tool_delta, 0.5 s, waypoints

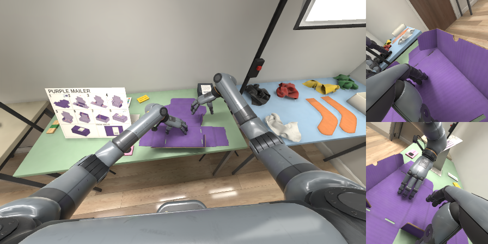R 120 553 513, 0 100 -7, -100 1 8, 96, tips 16 -13 122, 29 106 124, 6 107 124, -18 107 121. L -41 646 426, 2 100 2, -100 2 -5, 96, tips 17 10 122, 29 -106 123, 6 -107 125, -18 -107 121. Base. Head -4 52. Camera 663, 0 79 62, 100 0 0

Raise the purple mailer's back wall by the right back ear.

R496499509500500499491t500508502i499493501m500493500r500493500 L503503521493503500500t501498500m500501502 B500500500
